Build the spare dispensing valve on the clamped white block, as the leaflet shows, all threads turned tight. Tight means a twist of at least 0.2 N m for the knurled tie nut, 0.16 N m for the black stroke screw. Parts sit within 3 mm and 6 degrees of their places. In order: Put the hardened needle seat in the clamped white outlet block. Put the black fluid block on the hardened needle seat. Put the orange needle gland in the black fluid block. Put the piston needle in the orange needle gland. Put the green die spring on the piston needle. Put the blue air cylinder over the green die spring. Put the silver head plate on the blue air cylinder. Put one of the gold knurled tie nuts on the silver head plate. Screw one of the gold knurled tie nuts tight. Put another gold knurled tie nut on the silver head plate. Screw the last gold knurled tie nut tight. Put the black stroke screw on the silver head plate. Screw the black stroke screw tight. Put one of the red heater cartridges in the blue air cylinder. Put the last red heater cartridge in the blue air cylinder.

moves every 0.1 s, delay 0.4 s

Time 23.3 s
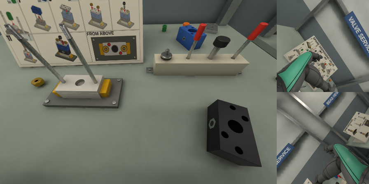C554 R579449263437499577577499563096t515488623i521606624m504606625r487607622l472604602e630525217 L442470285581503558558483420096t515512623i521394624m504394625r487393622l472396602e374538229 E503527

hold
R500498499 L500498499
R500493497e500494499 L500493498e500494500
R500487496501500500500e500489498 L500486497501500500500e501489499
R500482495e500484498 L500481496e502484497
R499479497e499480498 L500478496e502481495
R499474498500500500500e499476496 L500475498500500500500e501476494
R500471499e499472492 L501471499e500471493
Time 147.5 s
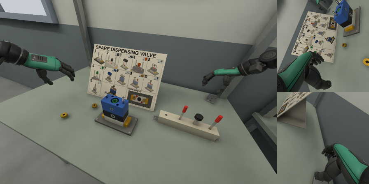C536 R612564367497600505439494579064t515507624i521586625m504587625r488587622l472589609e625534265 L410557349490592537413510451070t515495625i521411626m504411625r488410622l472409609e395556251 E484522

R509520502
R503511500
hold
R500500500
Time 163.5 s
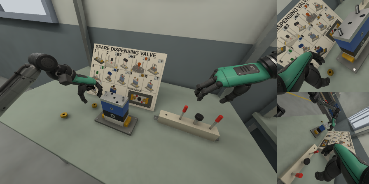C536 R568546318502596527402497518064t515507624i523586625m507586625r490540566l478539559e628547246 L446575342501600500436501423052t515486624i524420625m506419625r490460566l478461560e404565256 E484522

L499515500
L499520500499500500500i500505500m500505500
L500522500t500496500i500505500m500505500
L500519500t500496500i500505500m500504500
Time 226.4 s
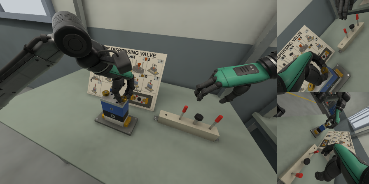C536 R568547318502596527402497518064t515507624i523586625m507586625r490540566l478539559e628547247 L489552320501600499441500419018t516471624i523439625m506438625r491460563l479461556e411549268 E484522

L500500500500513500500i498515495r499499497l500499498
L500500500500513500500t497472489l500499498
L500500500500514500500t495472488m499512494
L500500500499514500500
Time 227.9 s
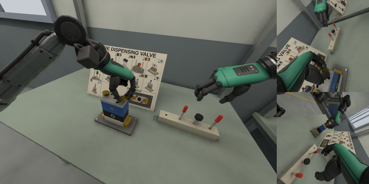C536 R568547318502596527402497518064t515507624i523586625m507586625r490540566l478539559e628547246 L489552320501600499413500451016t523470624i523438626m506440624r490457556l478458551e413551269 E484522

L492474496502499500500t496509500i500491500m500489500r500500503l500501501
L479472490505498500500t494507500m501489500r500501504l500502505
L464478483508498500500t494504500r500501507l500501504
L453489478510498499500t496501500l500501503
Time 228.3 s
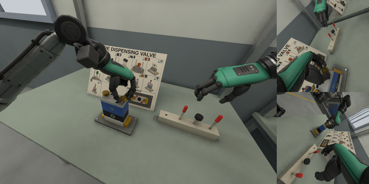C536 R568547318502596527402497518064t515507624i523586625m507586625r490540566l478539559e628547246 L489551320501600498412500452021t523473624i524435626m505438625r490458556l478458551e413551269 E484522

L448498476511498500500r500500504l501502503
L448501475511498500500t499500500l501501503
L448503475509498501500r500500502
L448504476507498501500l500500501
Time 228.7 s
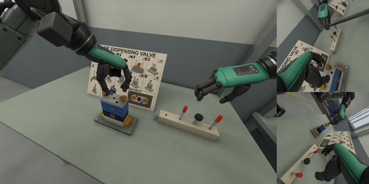C536 R568547318502596527402497518064t515507624i523586625m507586625r490540566l478539559e628547246 L481541317501600505413503450038t518480624i524427626m505427625r490459561l478460555e408547267 E484522

L448506477505498502500l500500501
L448508477504497503500
L448510477502497503500l500499501
L448511477499497504500
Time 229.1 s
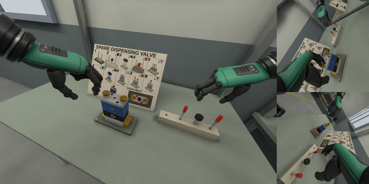C536 R568547318502596527402497518064t515507624i523586625m507586625r490540566l478539559e628547246 L460541307500598521415511449039t516480624i524426626m506426625r490459565l479461558e392553248 E484522

L448512478498497504500
L448512478498497504500e497500451
L448512478497497504500e505517468
L448513478497497505500e510528482
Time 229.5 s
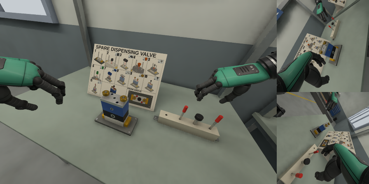C536 R568547318502596527402497518064t515507624i523586625m507586625r490540566l478539559e628547246 L439543297496596528416512446039t516480624i524426626m506426625r490460566l478461559e382555224 E484522

L450513478497496505500
L454512479497496504500
L463509483497497504500
L474506488e503504491
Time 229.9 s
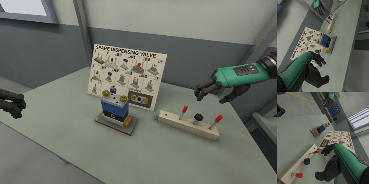C536 R568547318502596527402497518064t515507624i523586625m507586625r490540566l478539559e628547247 L418548288490596526418507443039t516480624i524426626m506426625r490460566l478461559e380557205 E484522

L485504494e500500493
L493502498
hold
hold
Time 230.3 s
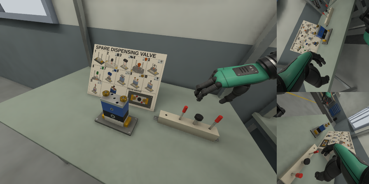C536 R568547318502596527402497518064t515507624i523586625m507586625r490540566l478539559e628547246 L400552279484596524420501440039t516480624i524426626m506426625r490460566l478461559e385567200 E484522

hold
R500496499e502489495 L500496499e501498500
R500489499e504470487 L501488498501500501500e502491500
R500479498e505455483 L501478498e502481499
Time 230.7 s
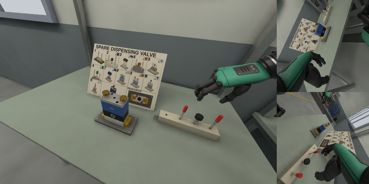C536 R568546318502596527402497518064t515507624i523586625m507586625r490540566l478539559e628546246 L396553277482596522420500440039t516480624i524426626m506426625r490460566l478461559e385567198 E484522

R500473497501499501500e505450485 L501472498e501474499
R499472499e503453488 L500472499e501471498
R499476500e503456491 L500475500e501473497
R499479501499500500500e502460493 L500479501e502475496
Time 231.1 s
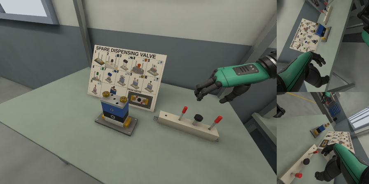C536 R568546319502596527402497519064t515507624i523586625m507586625r490540566l478539559e629543245 L396553278482596523420499439039t516480624i524426626m506426625r490460566l478461559e385567199 E484522

R500482501e502462493 L500482502e502477496
R500487501e501464492 L500487502e504480496
R500495501e501471493 L500495501499500499500e504489497
R500500501500500500500e500485496
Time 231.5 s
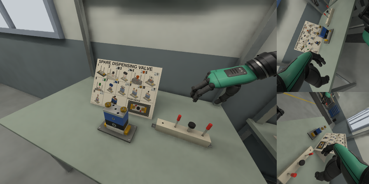C533 R566547324501596528402496518064t515507624i523586625m507586625r490540566l478539559e629536246 L394553283481596523421499439039t516480624i524426626m506426625r490460566l478461559e383568204 E484522

L500501501500500500500
L500499501
hold
hold
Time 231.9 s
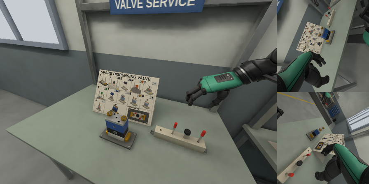C530 R565552330502596527402497517064t515507624i523586625m507586625r490540566l478539559e628532248 L392558287482596522421499439039t516480624i524426626m506426625r490460566l478461559e384570206 E484522

B500504494
B501511483
B502520469
B504527457
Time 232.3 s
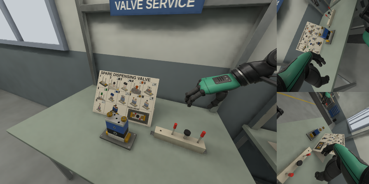C530 R565552330502596527402497517064t515507624i523586625m507586625r490540566l478539559e628531248 L392559287482596522421499439039t516480624i524426626m506426625r490460566l478461559e384570206 E484522

B505535446
B507541436
B507546428
B508548423
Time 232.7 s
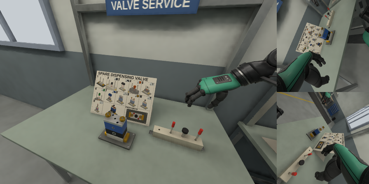C530 R565553330502596527402497517064t515507624i523586625m507586625r490540566l478539559e627531248 L392558288481596522421499439039t516480624i524426626m506426625r490460566l478461559e383570206 E484522

B509550421
B509550421
B508548423
B507545429
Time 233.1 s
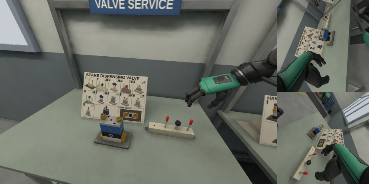C530 R565552330502596527402497517064t515507624i523586625m507586625r490540566l478539559e628531248 L392559288482596522421499439039t516480624i524426626m506426625r490460566l478461559e383570207 E484522

B507541436
B505534446
B504527457
B502519471
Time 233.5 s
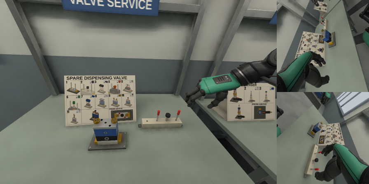C530 R565552330502596527402497517064t515507624i523586625m507586625r490540566l478539559e629531248 L393559288482596522421499439039t516480624i524426626m506426625r490460566l478461559e384570206 E484522

B501510484
hold
hold
hold
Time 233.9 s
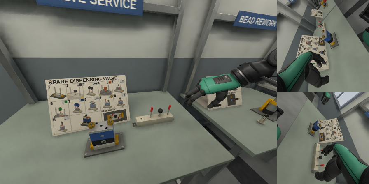C530 R565552330502596527402497517064t515507624i523586625m507586625r490540566l478539559e629531248 L393559287482596522421499439039t516480624i524426626m506426625r490460566l478461559e385570206 E484522

hold
hold
hold
hold
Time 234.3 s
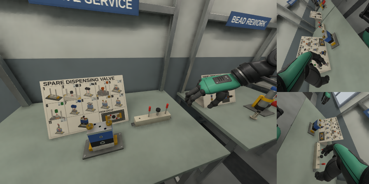C530 R565552330502596527402497517064t515507624i523586625m507586625r490540566l478539559e628531248 L392559287482596522421499439039t516480624i524426626m506426625r490460566l478461559e384570206 E484522

hold
E506509
E517529
E528550
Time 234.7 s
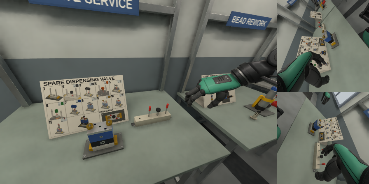C530 R565552330502596527402497517064t515507624i523586625m507586625r490540566l478539559e628531248 L393559287482596522421499439039t516480624i524426626m506426625r490460566l478461559e384570206 E484522

E531557
E523543
hold
hold
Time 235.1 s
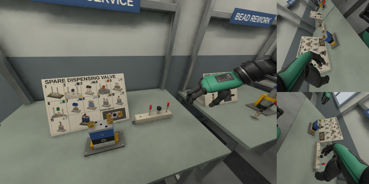C532 R567552329502596527402497519064t515507624i523586625m507586625r490540566l478539559e628531246 L394558290482596523420499440039t516480624i524426626m506426625r490460566l478461559e383570209 E485523

hold
hold
hold
hold
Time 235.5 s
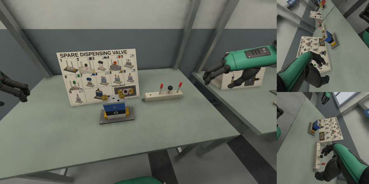C543 R577548323505596527404497529064t515507624i523586625m507586625r490540566l478539559e629527234 L400555303485596524414499449039t516480624i524426626m506426625r490460566l478461559e382566223 E491535

R495502508501502501500t500503500i500497500m500497500
R490504517501505502500i500498500m500499500
R484508529501508503500t501514499i500493500m499494499r500500498l501500499
R480511537500510504500t500503500i500497500m500497500r500500501l501500500
R477515542498511505500t500510500i500494500m500494500r500500499
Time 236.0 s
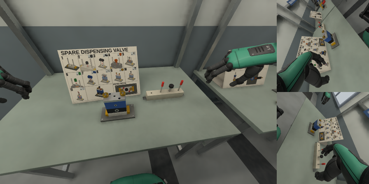C544 R577548323505596527405497530064t515507624i523586625m507586625r490540566l478539559e629527234 L401554303485596525414499450039t516480624i524426626m506426625r490460566l478461559e382566224 E492535

R476518543495512505500t499496500i500501500m500500501r500500501l500500501
R476521543492513504500
R477523543490512503500
R478524542489512503500m500501500
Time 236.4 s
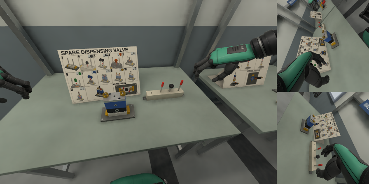C544 R570552336504596526409493541050t515516624i523580625m506581625r490540565l479539559e629528244 L401554303485596525414499450039t516480624i524426626m506426625r490460566l478461559e382566224 E492535

R480526539489511502500
R484529530491509502500
R489531520494506501500e487507520
R495527509497503501500
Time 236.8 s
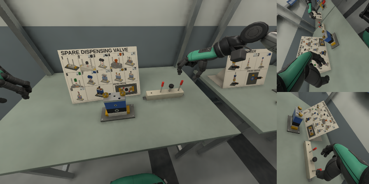C544 R560561353502599513418494557053t515513624i523581625m506581626r490540566l479539560e625534265 L401554303485596525414499450039t516480624i524426626m506426625r490460566l478461559e382566224 E492535

R499518503
R500510500
hold
hold
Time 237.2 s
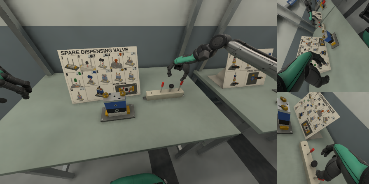C544 R554573364500600500425500566054t515513624i523581625m506581625r490540566l479539560e617540279 L401554303485596524414499450039t516480624i524426626m506426625r490460566l478461559e382566224 E492535

hold
R500507500t500506500i500495500m500495500
R500515500
R500520500500500499500i500495500m500495500
R500521500t500504500i500495500m500495500
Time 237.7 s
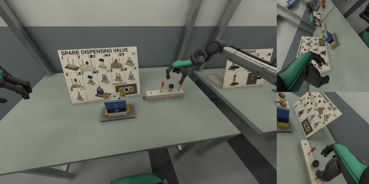C544 R554577364500600500425500566054t515513624i523581625m506581625r490540566l479539560e616541280 L401555303485596525414499450039t516480624i524426626m506426625r490460566l478461559e382566224 E492535

R499518500i500495500m500495500
R499515500t500503500i500495500m500495500
Rt500503500i500496500m500495500
R500503500t500504500i500496500m500495500
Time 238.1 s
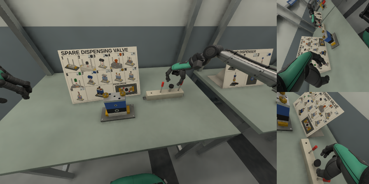C544 R554582365500600500425500566044t515518624i523576625m506576625r490540566l479539560e616542279 L401555303485596525414499450039t516480624i524426626m506426625r490460566l478461559e382566224 E492535

Rt500504500i500496500m500495500
Rt500504500i500496500m500495500
Rt500504500i500495500m500495500
Rt500504500i500495500m500494500
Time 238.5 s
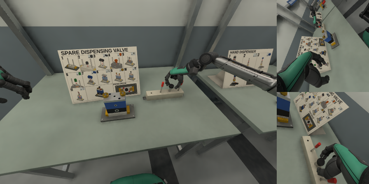C544 R554588365501600500425500566034t515521624i523570625m506570625r490540566l479539560e616544279 L401555303485596525414499450039t516480624i524426626m506426625r490460566l478461559e382566224 E492535

Rt501504499i500498499m500498499
Rt501515496i499495498m500494497r500500498l500500498
Rt502524493i499491497m500490495r500500497
Rt502525492i499489497m499489495l501500497
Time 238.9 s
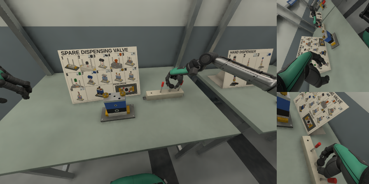C544 R554588365501600501425500566025t515525624i523566625m506564626r490540566l479539560e616544279 L401555303485596525414499450039t516480624i524426626m506426625r490460566l478461559e382566224 E492535

Rt502525492i498487496m499487494r500500497
Ri498486496r500500497l501501498
Rr500500497l500500498
Rm500488495r500500497l500500498
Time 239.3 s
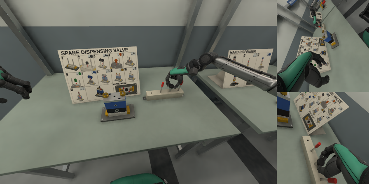C544 R554588365501600501425500566022t515527624i524565625m506563625r490540564l479539558e616544279 L401555303485596524414499450039t516480624i524426626m506426625r490460566l478461559e382566224 E492535

hold
Ri498487496r500501497l500501498
R500497500
R500489500
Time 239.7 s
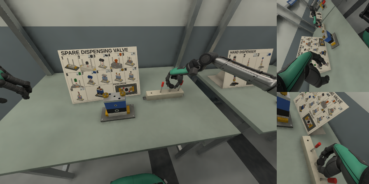C544 R554588365501600501425500566021t515527624i524564625m506562625r491540561l479540555e616544279 L401555303485596525414499450039t516480624i524426626m506426625r490460566l478461559e382566224 E492535

R500477500r499501499l500501498
R500463499
R498452499
R488451495t503525491r500501499
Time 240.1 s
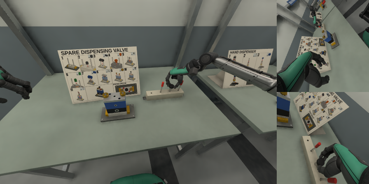C544 R554588365501600501425500566021t515527624i524564625m506562625r491541558l479540553e616543279 L401555303485596524414499450039t516480624i524426626m506426625r490460566l478461559e382566224 E492535

R476457489500501500500
R463470483e493491511
R454481480500502500500e490493514
R449488478e487496516
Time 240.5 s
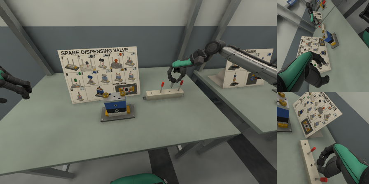C544 R553574365500600501425500566021t515527624i524564625m506562625r490542557l478541551e616541280 L401555303485596525414499450039t516480624i524426626m506426625r490460566l478461559e382566224 E492535

R448489477500502500500e484497518
R449490477e481496520
R449490477500501500500
R448490477499502500500
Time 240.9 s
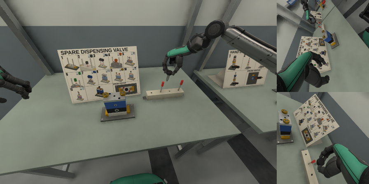C544 R540560358501600501426500567021t515528624i524564626m507562625r490542556l478541551e613537285 L401554303485596524414499450039t516480624i524426626m506426625r490460566l478461559e381566224 E492535

R448491477
R448493477500501501500
R449494477500501501500e464493522
R448495477499502500500e461490521
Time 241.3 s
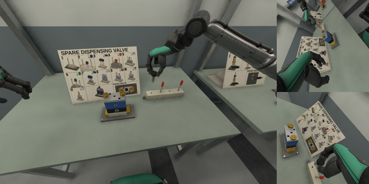C544 R518557349501600501428500569021t515528624i524564626m507562625r490542556l478541551e605536293 L401554303485596524414499450039t516480624i524426626m506426625r490460566l478461559e382566224 E492535

R449497478e459490519
R454503480500501500500
R462511482500501500500
R477515489
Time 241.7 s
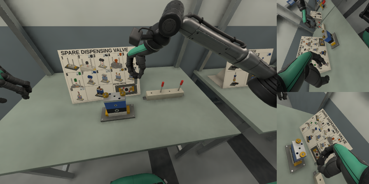C544 R497554339500600500429500571021t515528624i524564626m507562625r490542556l478541551e591534302 L401554303485596524414499450039t516480624i524426626m506426625r490460566l478461559e382566224 E492535

R490516495
R498510499
hold
hold
